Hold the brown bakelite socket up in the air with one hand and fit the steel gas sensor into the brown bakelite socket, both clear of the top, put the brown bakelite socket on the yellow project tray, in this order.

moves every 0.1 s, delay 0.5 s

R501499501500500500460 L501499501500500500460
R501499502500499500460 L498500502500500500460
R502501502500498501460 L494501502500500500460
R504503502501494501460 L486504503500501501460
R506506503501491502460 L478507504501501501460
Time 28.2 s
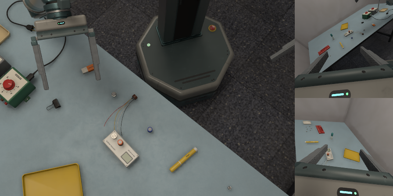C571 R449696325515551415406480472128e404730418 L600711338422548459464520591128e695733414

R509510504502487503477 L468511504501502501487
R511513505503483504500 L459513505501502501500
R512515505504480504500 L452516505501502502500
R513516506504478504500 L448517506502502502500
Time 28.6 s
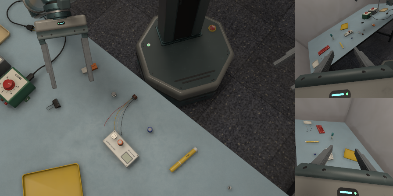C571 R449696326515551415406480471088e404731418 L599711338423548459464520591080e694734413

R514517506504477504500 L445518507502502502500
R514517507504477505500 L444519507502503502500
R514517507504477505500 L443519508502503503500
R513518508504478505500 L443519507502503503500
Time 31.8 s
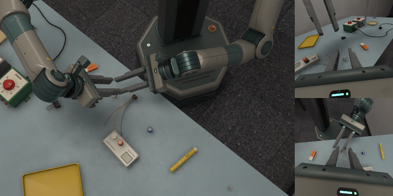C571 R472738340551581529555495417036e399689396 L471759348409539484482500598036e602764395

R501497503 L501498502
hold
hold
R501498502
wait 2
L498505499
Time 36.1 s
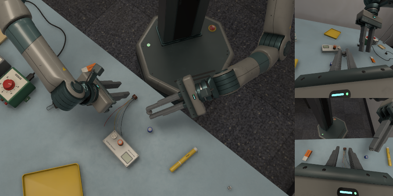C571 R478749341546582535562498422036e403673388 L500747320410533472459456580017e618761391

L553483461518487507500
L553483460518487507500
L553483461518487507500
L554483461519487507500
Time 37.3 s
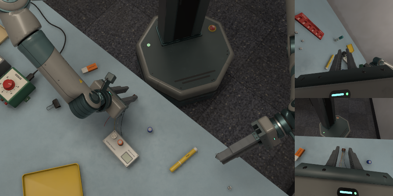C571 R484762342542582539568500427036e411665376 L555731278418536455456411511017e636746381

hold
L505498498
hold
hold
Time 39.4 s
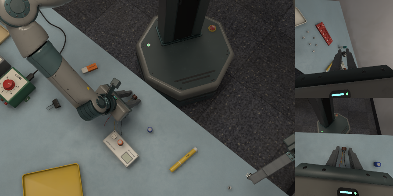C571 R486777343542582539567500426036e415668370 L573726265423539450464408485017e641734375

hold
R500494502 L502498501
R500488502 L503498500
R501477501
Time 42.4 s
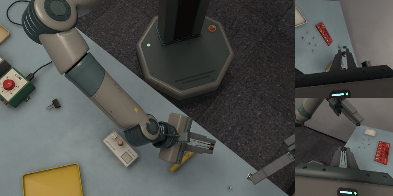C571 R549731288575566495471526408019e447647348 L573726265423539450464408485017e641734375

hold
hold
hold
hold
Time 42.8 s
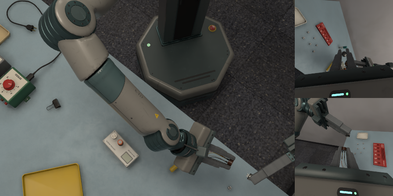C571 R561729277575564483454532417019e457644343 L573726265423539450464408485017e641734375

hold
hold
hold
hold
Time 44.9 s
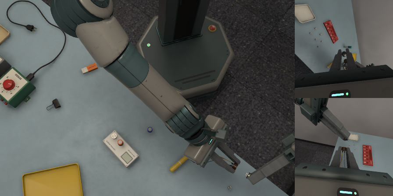C571 R562728275563569464444507417019e467632345 L573726265430554453456416468017e641726371

Re487521495
Re485524495
Re483528494
Re482531494
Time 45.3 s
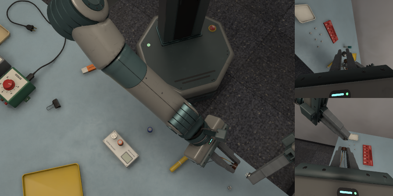C571 R562728275563569464444507417019e464635345 L573726265430554453456416469017e641726371

Re481535494
R501499501498501501500e484532495 L500499502501499500500
R500499501494502505500e499511496 L499499503504498498500
R500499502489502509500 L498499504507497496500
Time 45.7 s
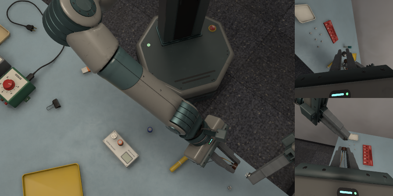C571 R562728275563569464444507417019e460639344 L573726265430554453456416469017e641726371

R501499503485502512500 L497499505509497494500
R501499503484503513500 L497499505511497493500
R501499501484503513500 L496500505511497493500
R500498500483504513500 L495500505511496494500
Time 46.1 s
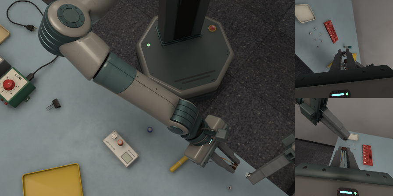C571 R562728275562569463444506417019e454649343 L573726265431555453456416468017e641726371

R501498499483503513500 L495501507511496494500
R501498500484503513500 L496500507511496494500
R502497501486503511500 L496500507510498495500
R501498502489502509500 L496500506508498496500
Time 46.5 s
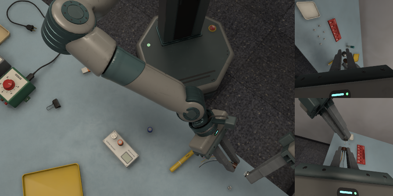C571 R562729275552570451442486420019e456646343 L572726266436563457452423458017e639722369

R500498501
hold
R500499501499501501500
hold
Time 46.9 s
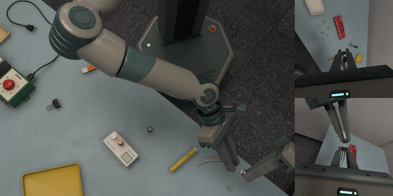C571 R562728275540566436444463426019e461647340 L570727268442573463449433446017e636715366

hold
hold
L500499503501501499500
L499499504503501498500
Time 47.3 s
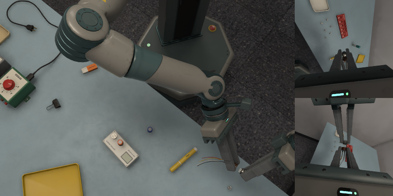C571 R562728275535563431445454430019e464647339 L569727269445576467449437442017e633711364

L498499504
L498499504
L498500504
L498500504
L497500504
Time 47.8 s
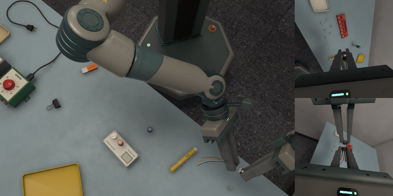C571 R562728275534563430445454431019e465647339 L569727269445576467448437442017e633711364

L496499505
L494499505
L494499506
R502498501 L494499506
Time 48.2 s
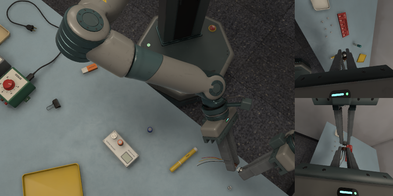C571 R562728275534563430445454431019e465647339 L568727270446578469447440440017e632709364

L496499505
hold
hold
L494500505
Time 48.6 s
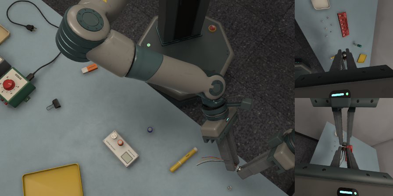C571 R562728275534563430444454431019e465647339 L567728270446578469447440440017e632710364

L492500507
L489500509
L488500510
L488500510
L488500509
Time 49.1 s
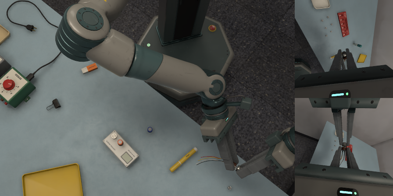C571 R561728275534563430444454431019e465647339 L567728271447578468447440440017e632710364

L489500508
L492500506
L497499504
L501498501
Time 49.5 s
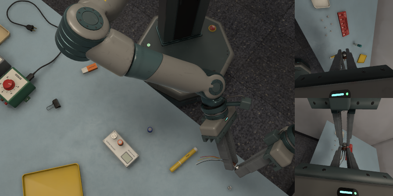C571 R561729275533564431444454431019e464647339 L565728271447579467447440440017e632711364

L505497498
L507497497
L506498498
hold
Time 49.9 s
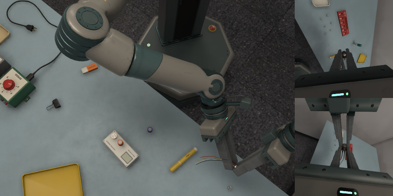C571 R561729275533564431444454431019e464646339 L564728272447578467447440440017e632712364

hold
hold
hold
hold
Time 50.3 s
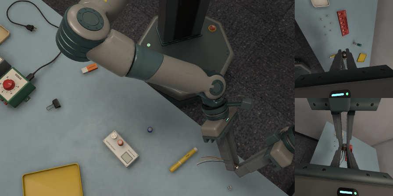C571 R562728275534563430444454431019e465647339 L565728271446578469447440440017e632711364

hold
L501499501
L500499502500499500523
L499499502
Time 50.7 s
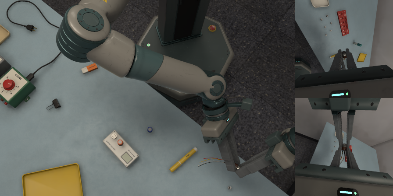C571 R562728274534563430444454431019e465647339 L566728271445578470447440441017e632710364

hold
L500499502
hold
hold
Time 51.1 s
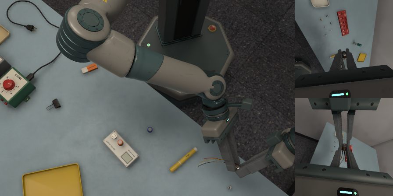C571 R562728274534563430444454431019e465647339 L566728271445578470447440441017e632710364

L504497501
L508494500
R497499501500501500500 L516489497
R493500501500503499500 L522485496
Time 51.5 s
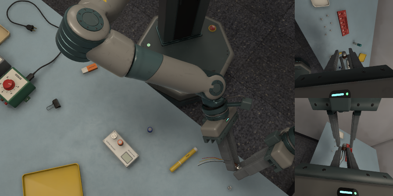C571 R562728275534563430445454431019e465647339 L565728271446578469447440440040e631710364

R484500500501506498500 L527483494
R475501500501509497500 L528482494
R464502499501512496500 L524484494
R456503499502516495500 L519487496
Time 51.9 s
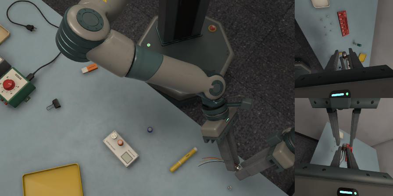C571 R562728275534563430444454431019e465647339 L567727271446578469447440440040e632710364

R447504498502519494500e474508510 L511492498
R442504498502521493500e475500513
R439505498502522493500e475499514
R438505499502523493500e478496514 L501499502
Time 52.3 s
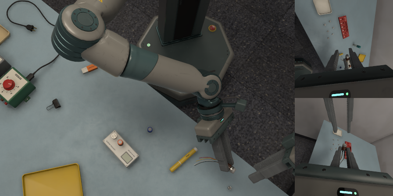C571 R558729274532563429440455434019e462648340 L574723269446578469447440440040e635705363

R438505499503523493500e481495514
R437505499503523493500e479497515
R437505499503523493500e482494515
R437505499502523493500e481498515 Le494500499
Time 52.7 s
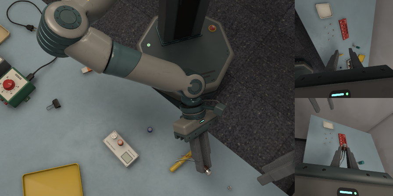C571 R541730273521563425425462446019e452650343 L579720267446578469447440440040e637702363

R437505499502523493500e479502515
R437505500502523493500 L501499502
R437506500503523493500
R438505501503523493500
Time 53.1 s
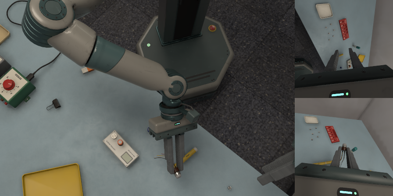C571 R520732272507564423411470467019e444649349 L579720267446578469447440440040e637702363

R438505501503523493500
R438505501502523493500
R438506501502523493500
R438506501502523493500
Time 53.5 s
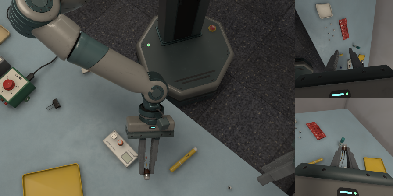C571 R496735271491566426402480494019e435650355 L579720267446578469447440440040e636703363

R438506501503523492500
R439505501502523493500
R439505502502522493500
R439505502502522493500
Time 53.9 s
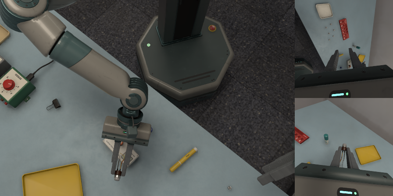C571 R475737270478570432403489519019e427654361 L579720267446578469447440440040e636703363

R441507502502522493500
R443509501502521493500
R449514499502518495500e498511499
R454520497502515496500e501511495
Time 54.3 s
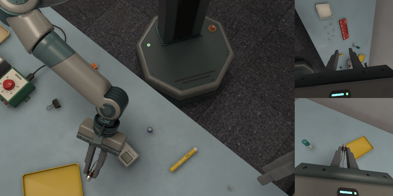C571 R454739270468575442410496544019e420658366 L579720267446578469447440440040e636703363

R461527494501511497500e508504488
R468532491500508498500e512501484
R475536490500505499500e517499479
R481537490e519501477
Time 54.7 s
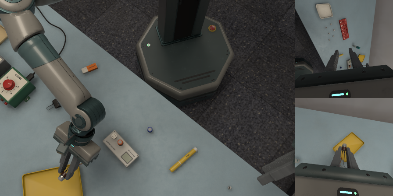C571 R436742270462579451422501563019e416661370 L579720267446578469447440440040e636703363

R486534491e520500477
R489528492e519500479
R493520495e515501484
R496512497
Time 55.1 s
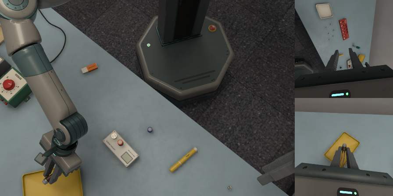C571 R422751267459581459432503574019e417663368 L579720267446578469447440440040e636703363

hold
R500501500
hold
hold
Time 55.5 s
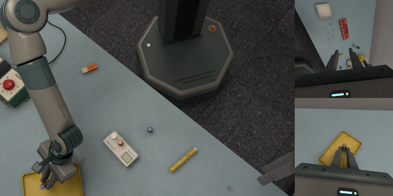C571 R416764263458582460434503575019e423663361 L579720267446578469447440440040e636703363

hold
R499502501
R498506500
R496512498e511505487
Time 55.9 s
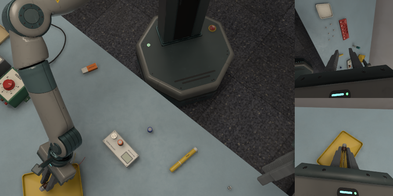C571 R415767262458582460434503575019e425664359 L579720267446578469447440440040e636703363

R495517496e516504483
R494517496e515505484
R495515497
R497509498
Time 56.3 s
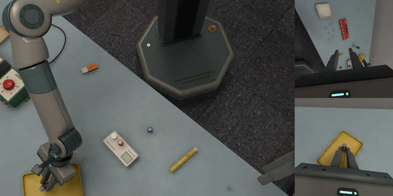C571 R415767262458582460434503575019e425664359 L579720267446578469447440440040e636703363

R498505500
hold
hold
hold
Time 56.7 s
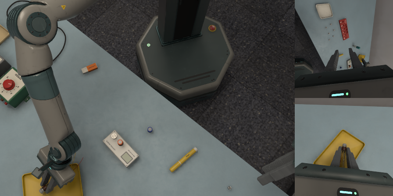C571 R413773260458582460434503575019e428665355 L579720267446578469447440440040e636703363

R501499501500500500517
hold
hold
hold
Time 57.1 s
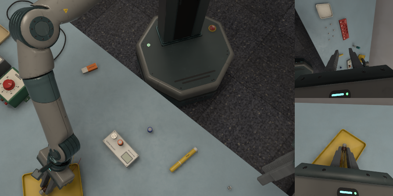C571 R412775260459582460434503575019e430666354 L579720267446578469447440440040e636703363

R500497502
R501494503
R502489503
R504479504
R506469506
R508459508
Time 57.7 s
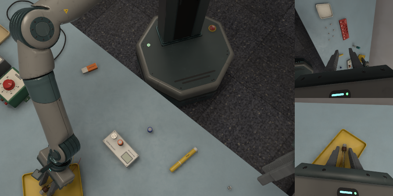C571 R412776260459582460434503575036e430667354 L579720267446578469447440440040e636703363

R511452510
R512447512
R513446513
R511455511
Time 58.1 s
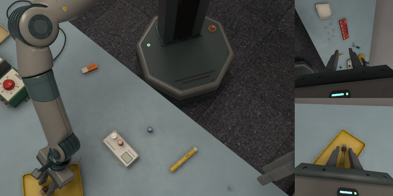C571 R413773260459582460434503575036e429665355 L579720267446578469447440440040e636703363

R508466508
R504481505
hold
hold
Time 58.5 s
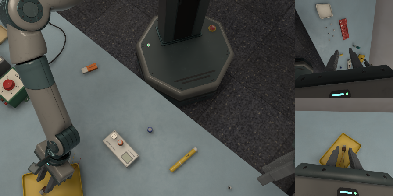C571 R416759263459582459434504575036e425657361 L579720267446578469447440440040e636703363

hold
hold
hold
hold
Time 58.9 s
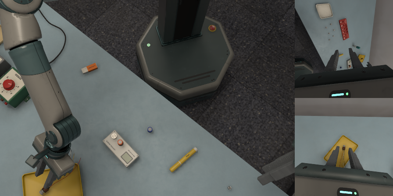C571 R418746265459582460434504575036e423652366 L579720267446578469447440440040e636703363

hold
hold
hold
R501498502
